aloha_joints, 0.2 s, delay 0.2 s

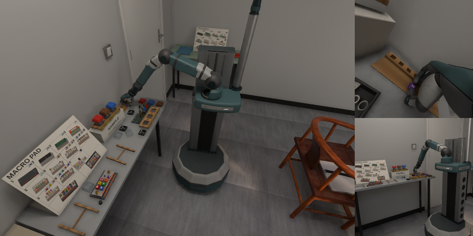R joints 97 63 81 -4 0, -9 -679 755, 0 -5 -100, -13 -99 6, 8, tips 18 30 107, 18 63 107, 6 43 74. Torso joints 617. Base. Camera 1138 -52 1691, -75 -12 -65, -17 99 1
[1.695, 1.097, 1.417, -0.073, 0.004, 0.08, 0.018, 0.030, 0.107, 0.018, 0.063, 0.107, 0.006, 0.043, 0.074, 0.617, 0.000, 0.000, 0.000]

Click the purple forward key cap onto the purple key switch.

[1.694, 1.100, 1.413, -0.067, 0.002, 0.03, 0.017, 0.032, 0.106, 0.018, 0.060, 0.107, 0.006, 0.044, 0.074, 0.617, 0.000, 0.000, 0.000]
